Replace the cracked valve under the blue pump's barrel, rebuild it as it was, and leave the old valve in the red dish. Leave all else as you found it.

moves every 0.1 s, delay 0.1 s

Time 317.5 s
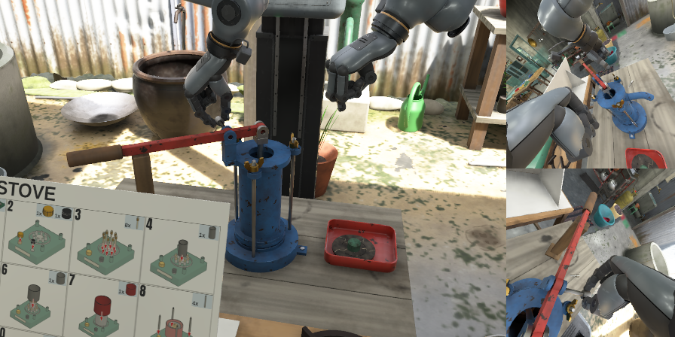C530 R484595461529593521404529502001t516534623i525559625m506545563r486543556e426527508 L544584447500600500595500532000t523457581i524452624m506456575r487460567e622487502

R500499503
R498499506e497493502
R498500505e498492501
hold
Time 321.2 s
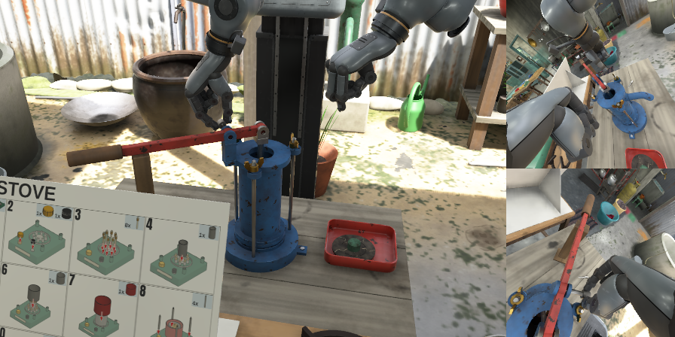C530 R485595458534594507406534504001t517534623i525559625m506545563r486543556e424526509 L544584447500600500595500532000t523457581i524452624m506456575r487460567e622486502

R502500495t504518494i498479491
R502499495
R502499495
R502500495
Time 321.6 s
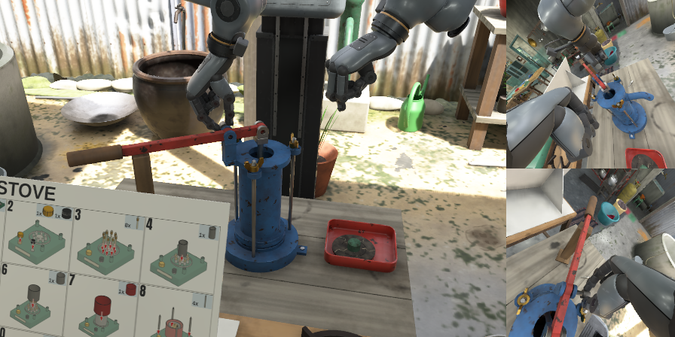C530 R486595456534594507406534504002t517534623i525559625m506545563r486543556e425526508 L544584447500600500595500532000t523457581i524452624m506456575r487460567e622486502

R502500496
R502499496
R502499495
R502500495
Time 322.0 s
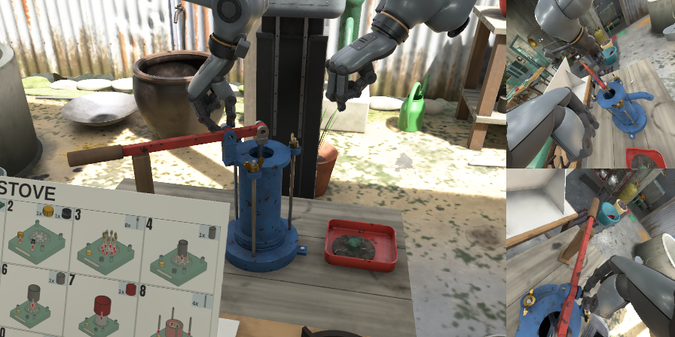C530 R487595453534594507406534504002t517533623i525559625m506545563r486543556e427526507 L544584447500600500595500532000t523457581i524452624m506456575r487460567e622486502

R502500496
hold
R500499498
hold
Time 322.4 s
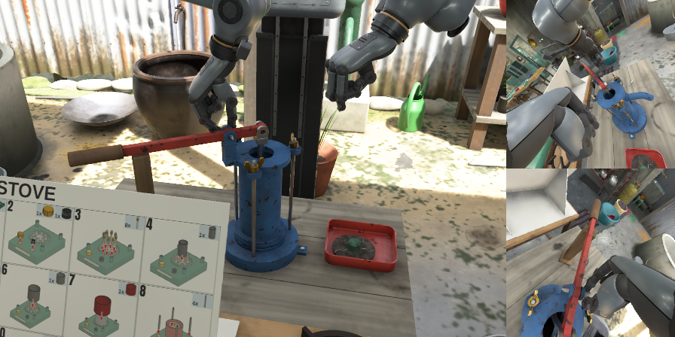C530 R488595452534594507406534504001t516534623i525559625m506545563r486543556e428527506 L544584447500600500595500532000t523457581i524452624m506456575r487460567e622487502

hold
Rt504514496i499484494
Rt501505499i499494498
Rt500499500i500501500
R501499499t500499500i500501500
Rt501498500i500501500
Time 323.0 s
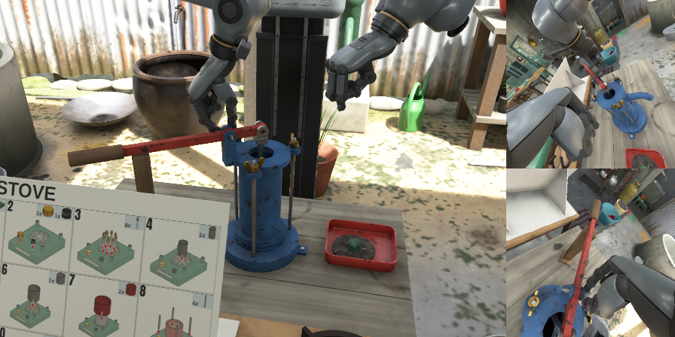C530 R488595452534594507406534504003t515533624i525560625m506545563r486543556e428527506 L544584447500600500595500532000t523457581i524452624m506456575r487460567e622487502

R500497501t501498500i500502500
R498487503t500495500i500505499m500500502r500499502
R495480508500500501500t500491500i501510499m500499505r500499505
R489490517500498502500m500498507r500499505
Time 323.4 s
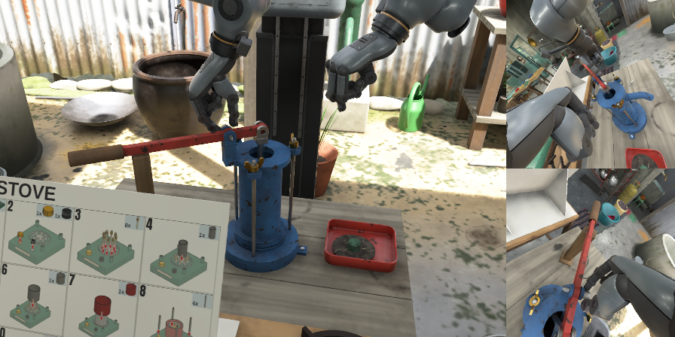C530 R488592452534594507406534504008t516530624i525563625m506545564r486543557e427525507 L544584447500600500595500532000t523457581i524452624m506456575r487460567e622487502

R483505525500497503500i501504500m500499507r500499505
R477517532500496504500m500500506r500499505
R474522536500495505500r500499504e477499521
R473524537500495505500r500499503
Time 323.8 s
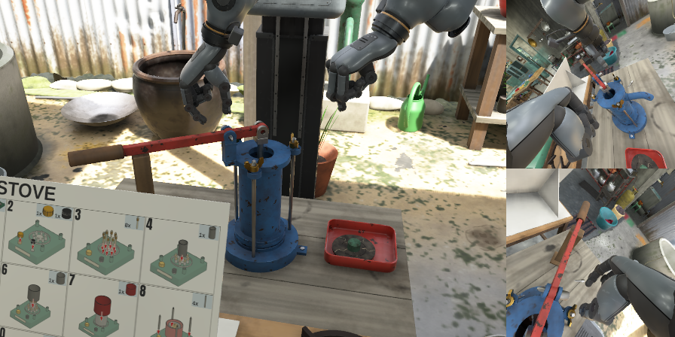C530 R481593462530595507405530500018t516522624i526571625m506543572r487541564e420524513 L544584447500600500595500532000t523457581i524452624m506456575r487460567e622487502

R474523536500495505500m500500501
R474524536500495505500t501500500
R475526535500495505500
R475531531500495505500
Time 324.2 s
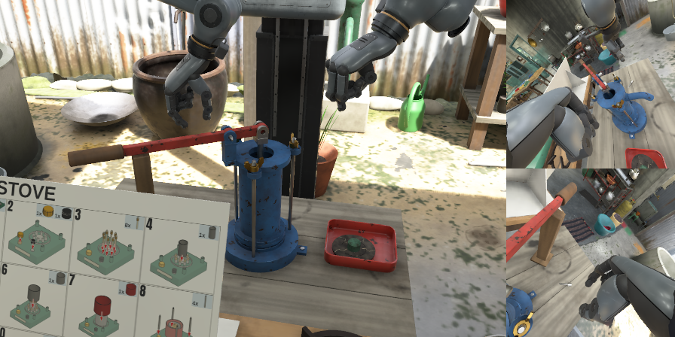C530 R469604478522597509403522492018t516522624i526571625m506544574r487540567e411525523 L544584447500600500595500532000t523457581i524452624m506456575r487460567e622487502

R476536524500494506500
R480542515499494507500e498517506
R483546507499494507500e504519498
R487548498499493507500e509523492
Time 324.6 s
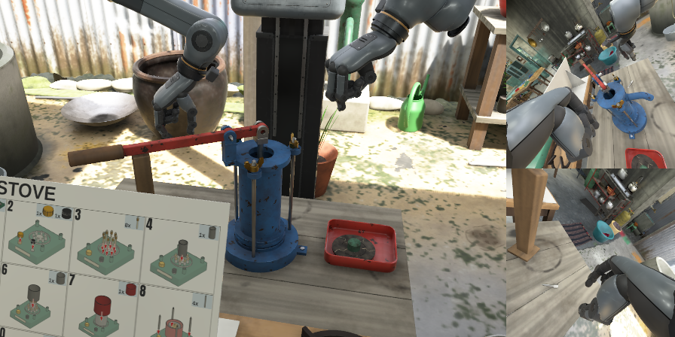C530 R458619489512599510402514483018t517522624i526571625m506544575r487540567e407531530 L544583448500600500595500532000t523457581i524452624m506456575r487460567e622487502

R491548491499493507500e514528488
R494547487499494506500e517527486
R494544486499495506500e518525487
R495537487499495505500e517522489
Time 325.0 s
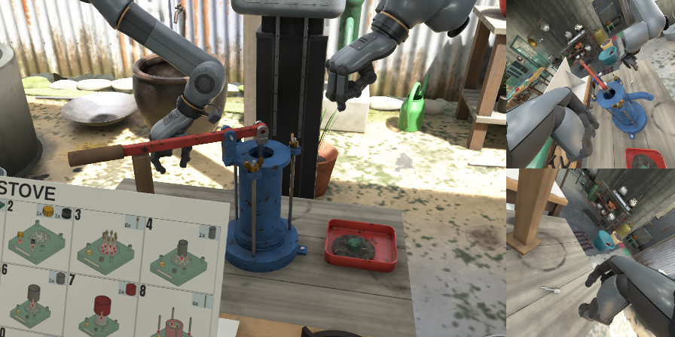C530 R453640486501599510404504474018t517522624i526571625m506544575r487540567e412542525 L544584447500600500595500532000t523457581i524452624m506456575r487460567e622486502

R497531490499496504500e515519492
R498523492499497503500
R498516494499498502500
R499508497
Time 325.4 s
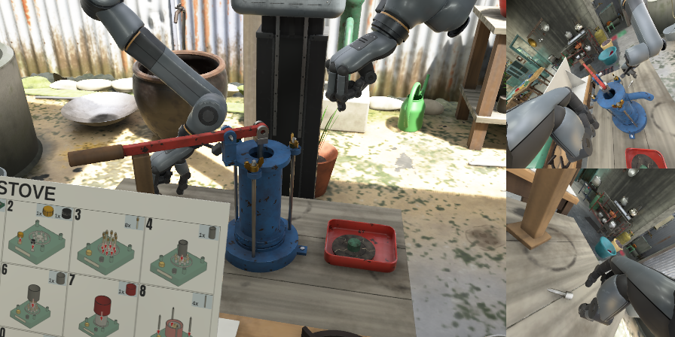C530 R451654481494599509405497468018t517522624i526571625m506544575r487540567e419550521 L544584447500600500595500532000t523457581i524452624m506456575r487460567e622486501

hold
R500500500500500500500
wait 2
R501510496500502500500
R503520493500504500500
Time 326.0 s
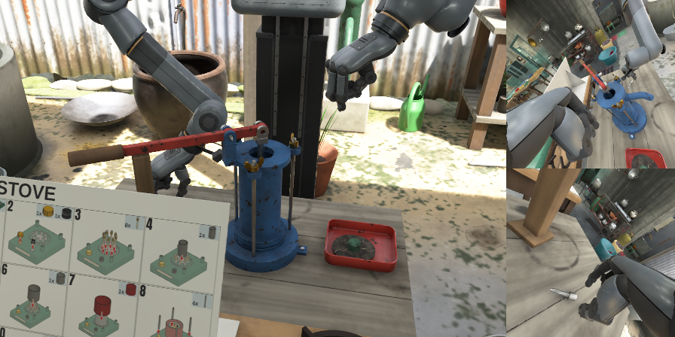C530 R451656481493599509406496467018t517522624i526571625m506544575r487540567e420552521 L544584447500600500595500532000t523457581i524452624m506456575r487460567e622486501

R503521495500504500500
R502516498
R500509500
hold
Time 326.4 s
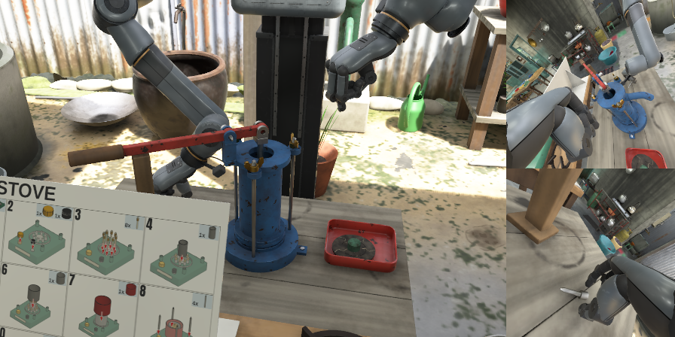C530 R452665478493599510404496471018t517522624i526571625m506544575r487540567e425558520 L544584447500600500595500532000t523457581i524452624m506456575r487460567e622486501

hold
Rt500501500
Rt500503500i500498500
Rt500505500i500496500
Rt500505500i500496500
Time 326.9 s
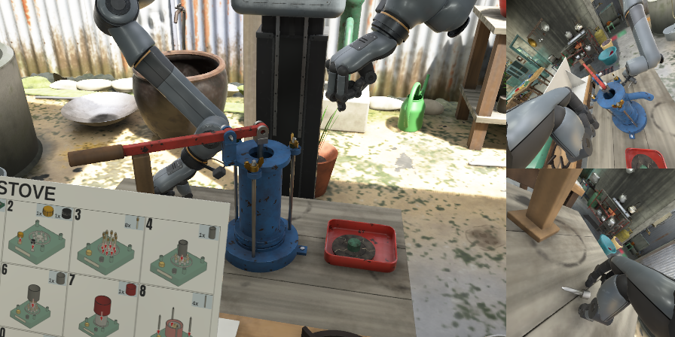C530 R452665479493599509404496471018t517522624i526570625m506544575r487540567e425558520 L544584447500600500595500532000t523457581i524452624m506456575r487460567e622486501

Rt500505500i500496500
Rt500505500i500496500
Ri500496500
Rt500505500i500496500
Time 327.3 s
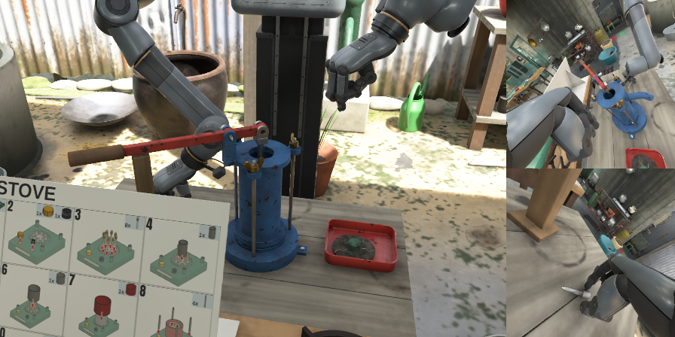C530 R452665479493599509404496471010t517528624i525565625m506544575r487540567e425558520 L544584447500600500595500532000t523457581i524452624m506456575r487460567e622486501

Rt500505500i500496500
Rt500505500i500495500
Rt500506500i499495500
R500501500t501507498i500494498r500500499
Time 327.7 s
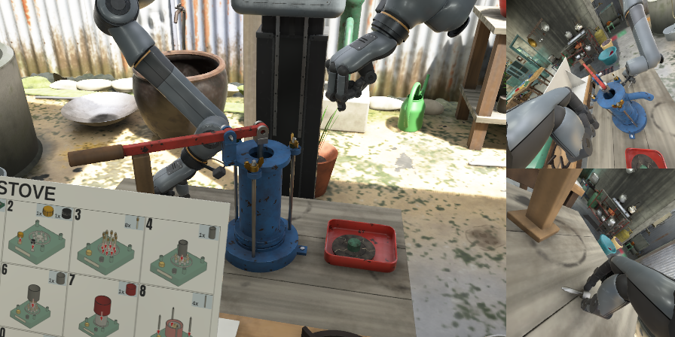C530 R452665479493599509404496471004t517532624i525561625m506544575r487540567e425558520 L544584447500600500595500532000t523457581i524452624m506456575r487460567e622486501

Rt502514495i499487495m500500497r500500497
R500499500t503520492i499482491
R500490500t503519493m500500497r500500497e496492498
R500479501500500499500t504520493i498481492m500500497r500500497e491485498
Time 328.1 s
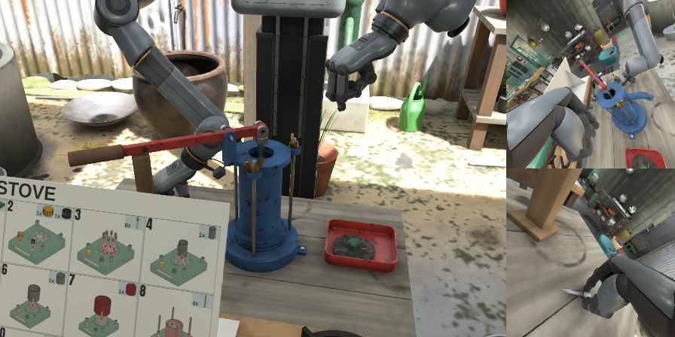C530 R452665479493599509404496471001t515534623i525559625m506544572r487540564e425558520 L544584447500600500595500532000t523457581i524452624m506456575r487460567e622486501

R500466505500502497500m500500497r500500497e483478503
R500457509501505495500m500500497r500500497e477473508
R499451513502507494500e474468512
R499450516502507493500t506519494m500500497r500501497e474468517
